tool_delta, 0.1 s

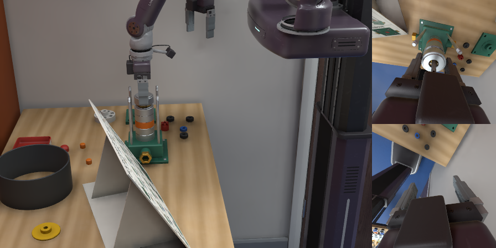R 44 539 1844, 0 100 0, -63 0 77, 94. L -134 658 1550, 1 100 0, -7 0 100, 59. Base. Camera 855, 0 44 90, 100 1 0

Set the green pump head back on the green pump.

R500500500500500500501 L501500508500500500490 B500500500
